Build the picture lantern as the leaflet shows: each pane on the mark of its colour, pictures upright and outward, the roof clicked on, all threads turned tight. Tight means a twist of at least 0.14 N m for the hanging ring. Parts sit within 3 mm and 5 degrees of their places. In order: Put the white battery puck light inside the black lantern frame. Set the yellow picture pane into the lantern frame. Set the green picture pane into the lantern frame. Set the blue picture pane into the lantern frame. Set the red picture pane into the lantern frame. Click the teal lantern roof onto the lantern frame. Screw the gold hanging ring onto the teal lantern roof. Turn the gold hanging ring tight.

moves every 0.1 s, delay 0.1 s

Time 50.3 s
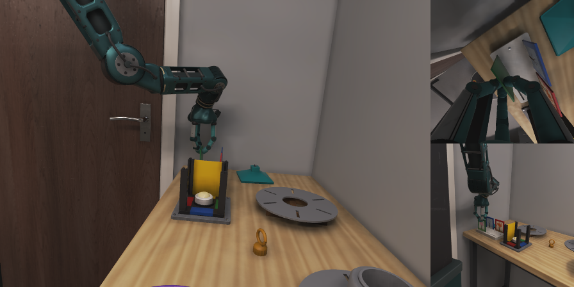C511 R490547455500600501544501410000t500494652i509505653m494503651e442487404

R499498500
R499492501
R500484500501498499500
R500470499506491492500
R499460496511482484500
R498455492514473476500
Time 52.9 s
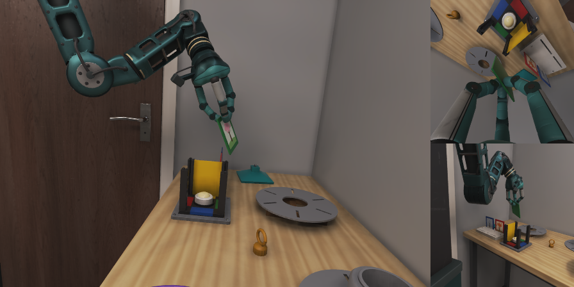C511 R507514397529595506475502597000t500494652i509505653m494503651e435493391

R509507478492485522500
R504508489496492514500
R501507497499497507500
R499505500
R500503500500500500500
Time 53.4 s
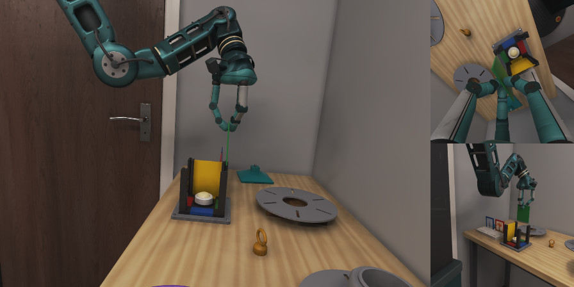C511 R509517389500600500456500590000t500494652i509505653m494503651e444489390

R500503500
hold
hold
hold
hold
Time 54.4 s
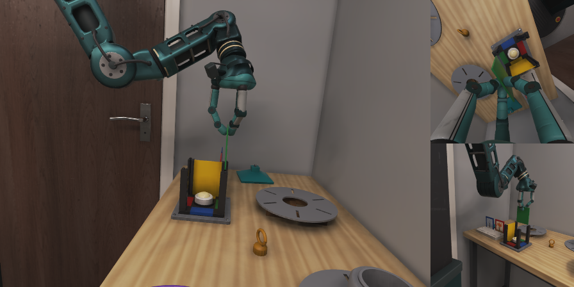C511 R509520389500600500456500590000t500494652i509505653m494503651e443490390

R499506500
R499506500
R500504500
hold
hold
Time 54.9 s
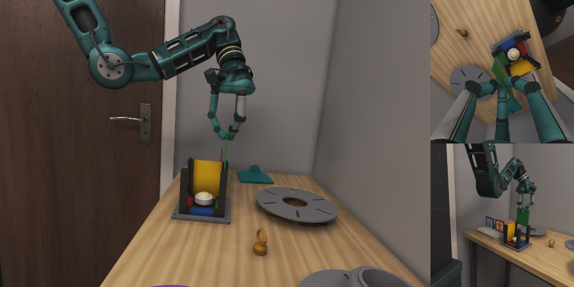C511 R509522389500600500456500590000t500494652i509505653m494503651e442490390

R501505500500500501500
R501511499
R501517499500500501500
R500523500
R500529500
R500533500
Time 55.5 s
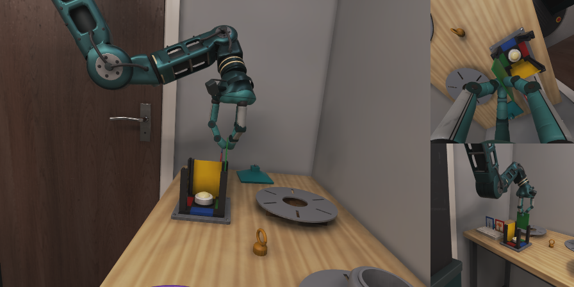C511 R509529389498600500456499590000t500494652i509505653m494503651e441491389

R500531500
R500526500
R500518500
R500511500
hold
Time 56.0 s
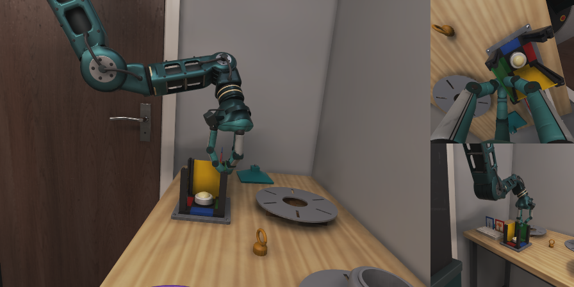C511 R509544389499600500456499590000t500494652i509505653m494503651e438492389

hold
Rt500515491i479488486m519489487
R500500500t500505497i492496496m507496496
Rt500499500i501500500m499500500
Rt500499500
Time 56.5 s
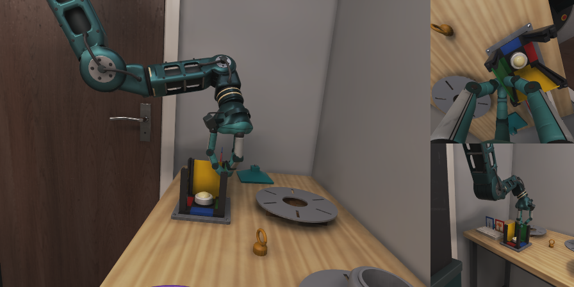C511 R509544389499600500456500590002t500493652i511506653m493504652e438492389

Rt500499500i501500500m499501500
Rt500498499i501501499m498501499
Rt500494500i504502499m495503500
R500499500t500490500i507504499m492505500
R500493500i505503500m493504501
R500486500t500497500i501500500m497502501
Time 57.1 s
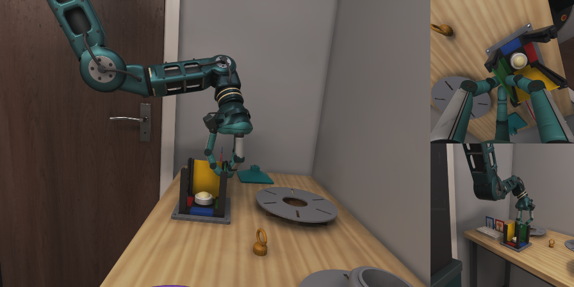C511 R509544389499600500456499590013t500486652i515509652m488507652e438492389

R500478501t500498500i499500500m498501500
R500475505t500499500m499501500
R500479519
R500488535501500501500
R500495549502500500500
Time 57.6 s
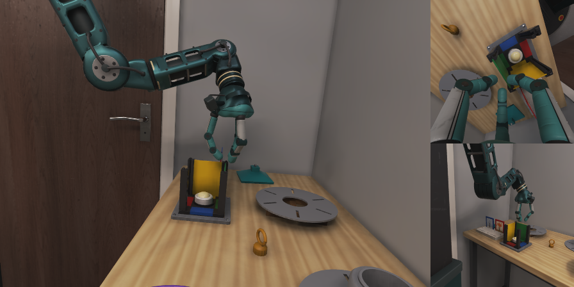C511 R509534394499600500456499590021t500481652i516509652m484509652e441490392

R499498557503500500500
R498499561503500500500
R498500561503500500500
R499501560504500499500
R499501560504500499500
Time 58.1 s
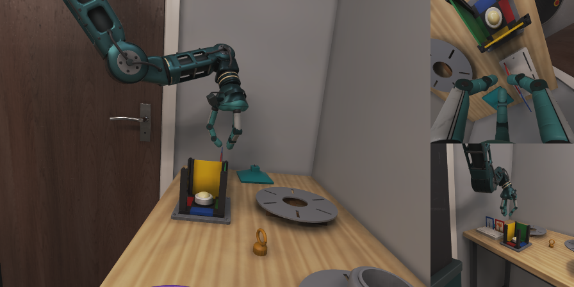C511 R510533421499600504456496590021t500481652i516509652m484509652e445485403

R499503558504500500500
R499506555503500500500
R499511542
R499515528502500499500
R499515513
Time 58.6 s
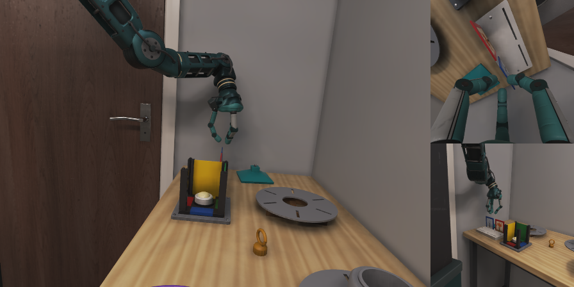C511 R510536450500600508456492589021t500481652i516509652m484509652e451474419

R500511503501500500500
R500506499
hold
hold
R499506500
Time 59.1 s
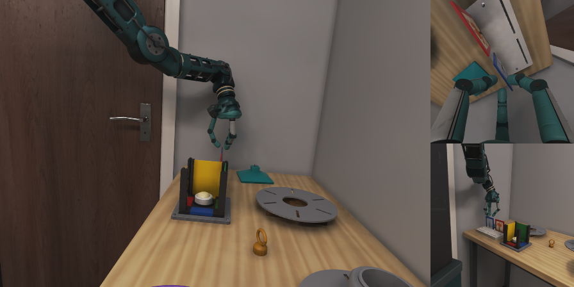C511 R510540453500599510456491589021t500481652i516509652m484509652e452472421

R499512500t500502500i498499500m502499500
R500514500t500504500i496498500m504498500
R500513500t500504500i496498500
R500508500t500504500i496498500m504498500
R500504500t500504500i496498500m504498500
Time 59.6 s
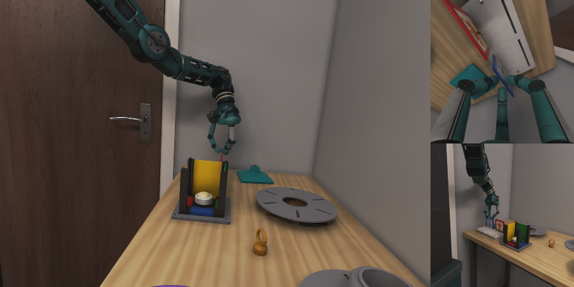C511 R510546453500600510456491589015t500484652i514508652m487508652e453470422

Rt500504500i496498500m504498500
Rt500504500i496497500m504498500
Rt500505500i499500500m504497500
Rt500505500m505497500
Rt500506500m505497500
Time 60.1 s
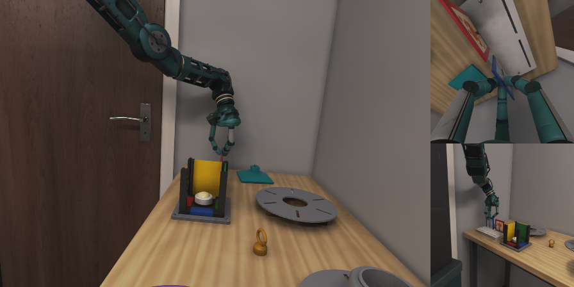C511 R510547453500599510456491589005t500490653i511506654m491505653e454470422

Rt500504497i492495496m506497496
Rt500511493i482489489m515491489
Rt500518487i473484481m524486480
R500498500t500520487i472484479m525486479
R500492500t500519488
R500485500501501499500m524486480
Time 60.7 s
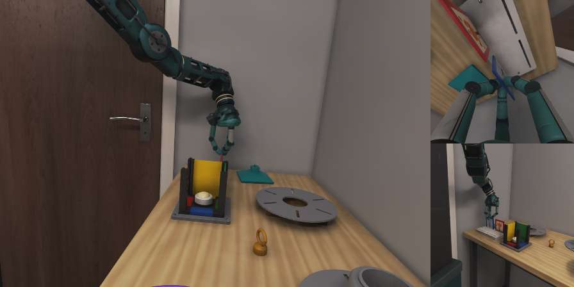C511 R510546453500600510456491589000t500494651i509505653m494503652e453470422

R499479499505506494500
R498476498510511490500
R497473494515519488500
R497470491520527487500
R496470488524534488500
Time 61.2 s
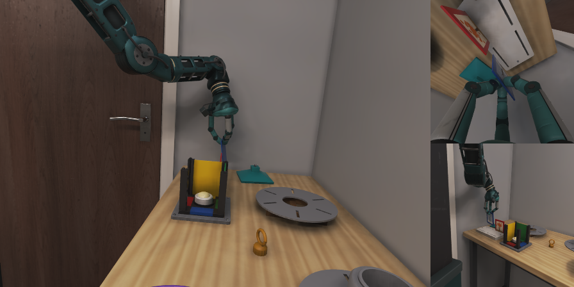C511 R510534452519595524473482595000t500494651i509505652m494503652e442484412

R496472484529537490500
R496475481532538493500
R495479478533537497500
R496483477534536501500
R496486476534535506500
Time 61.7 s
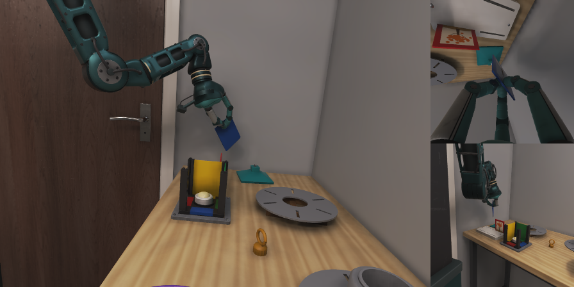C511 R508520444555571543527435572000t500494651i509505652m494503652e429494396

R496489475533534511500
R496491474533533515500
R496493474532534518500
R496494474530534521500
R497495475528533524500
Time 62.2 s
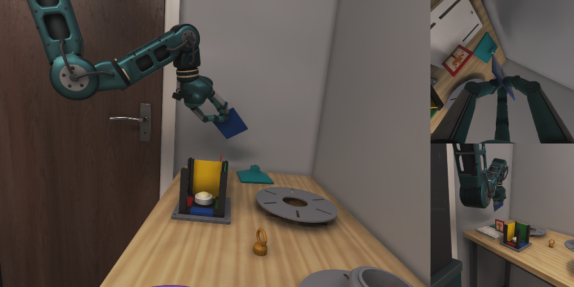C511 R506515430569559541566425496000t500494651i509505652m494503652e421498386

R497496476526533527500
R497497477522534529500
R498498477518535530500
R498499478515536531500
R498499478513538531500
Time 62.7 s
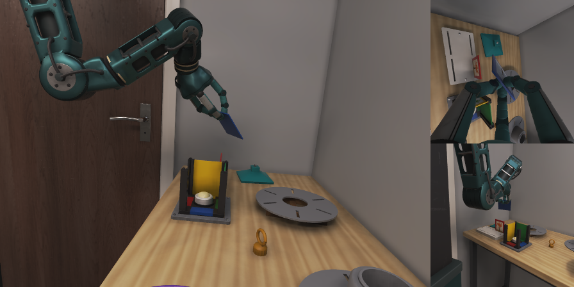C511 R503513417559576528566475429000t500494651i509505652m494503652e424497382

R498499477511540530500
R498499476509541529500
R497500476507542527500
R497500474505544525500
R497500473503545523500
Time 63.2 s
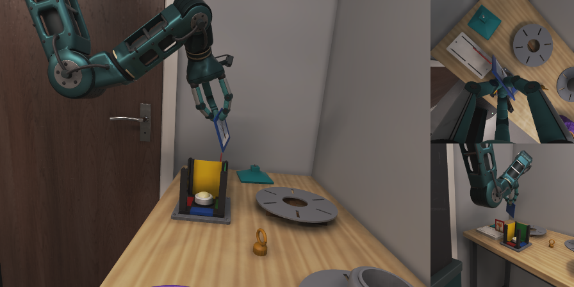C511 R501514406532594513510511401000t500494651i509505652m494503652e429496380

R497499471501546521500
R496500469499547519500
R495501465498546517500
R495504465497541514500
R496506469497533510500
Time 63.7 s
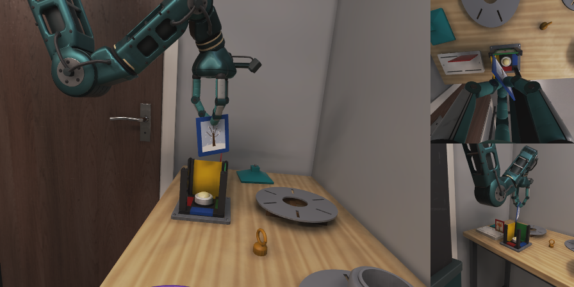C511 R498514388499600503426501433000t500494651i509505652m494503652e432495378

R497509477497523507500
R498509488498512504500
R499508497
R500506500499500500500
R500504501
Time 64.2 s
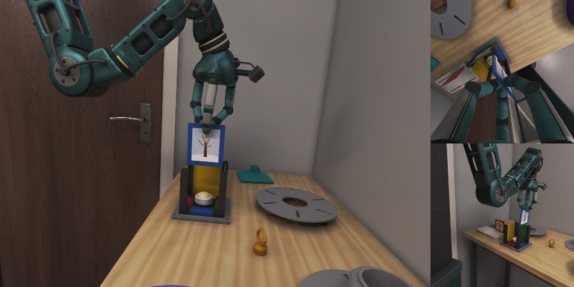C511 R496518380490600502410492457000t500494651i509505652m494503652e431495377

hold
R500501500500500500500
hold
hold
hold
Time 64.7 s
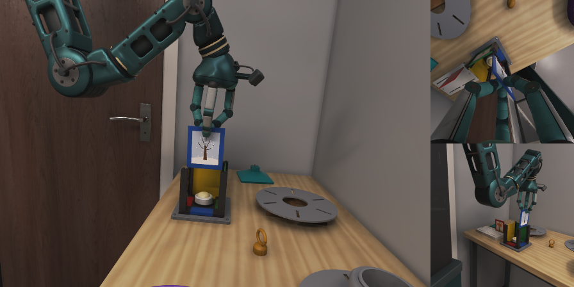C511 R496519380490600501410492457000t500494651i509505652m494503652e430495377

R499499499
R498500497
R497501496
R498503497
R500505499
R500506500
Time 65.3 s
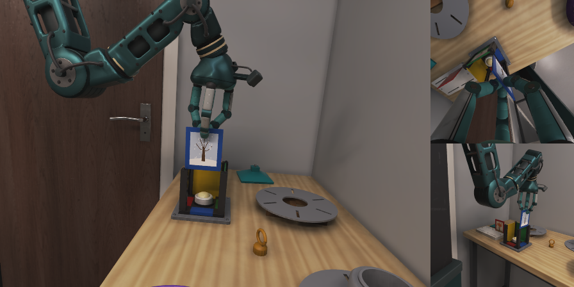C511 R495520378490600501410492457000t500494651i509505652m494503652e429496377

R499506500
R500500500
R499499500
hold
hold
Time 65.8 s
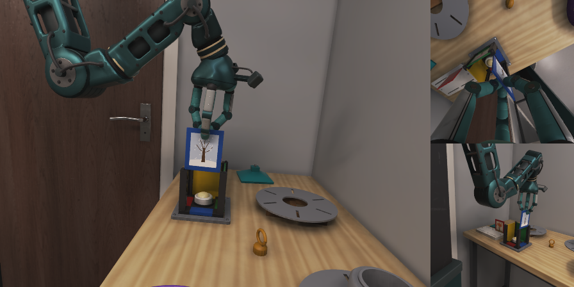C511 R496520378490600501410492457000t500494651i509505652m494503652e429496377

hold
hold
R499498500
R499497500
R500497500
hold
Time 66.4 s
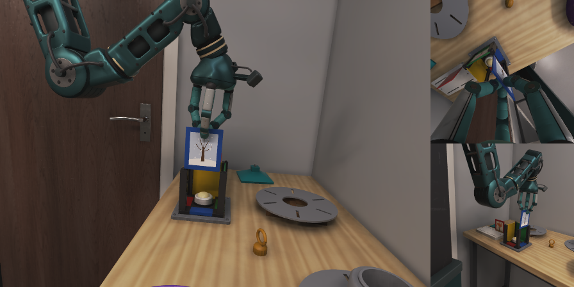C511 R495520378490600501410492457000t500494651i509505652m494503652e430496377

hold
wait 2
R501500501
R502501501
R502502501
R501504500
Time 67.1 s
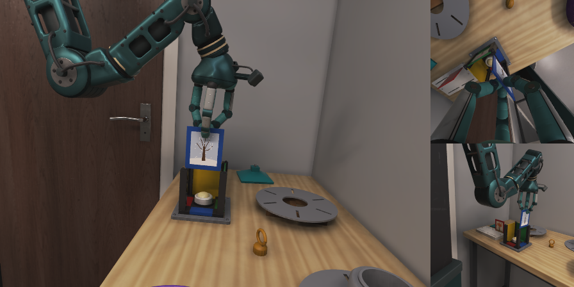C511 R496520379490600501410492457000t500494651i509505652m494503652e430496377

R500505500
R499506500
R499507500
R500500500
hold
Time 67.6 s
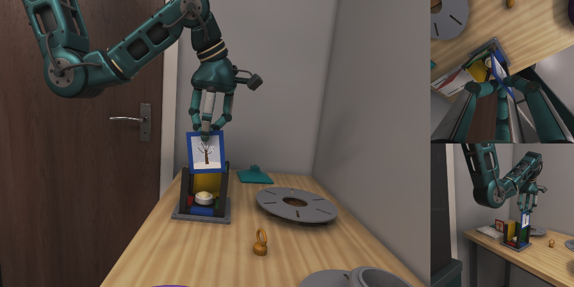C511 R495521379491600501410492457000t500494651i509505652m494503652e429496377

hold
hold
R500499500
hold
hold
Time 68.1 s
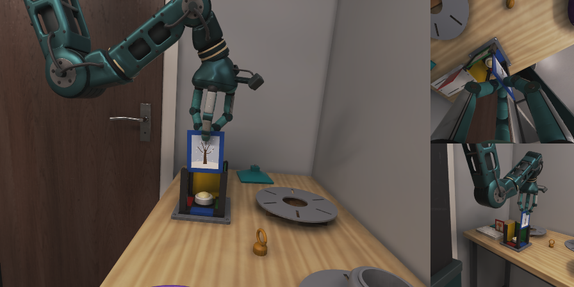C511 R496521379490600501410492457000t500494651i509505652m495503651e429496377

R500497500
R500494500
R500494500
hold
hold
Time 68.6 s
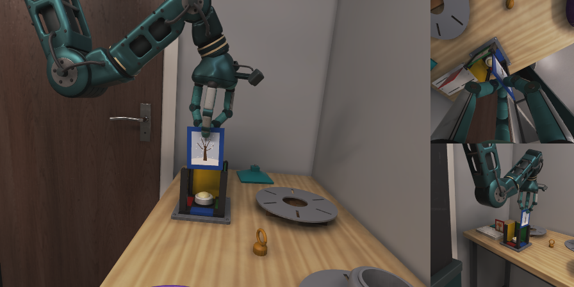C511 R496519379490600501410492457000t500494651i509505652m495503651e430496377

hold
hold
hold
R500502500
R500503500
R500505500
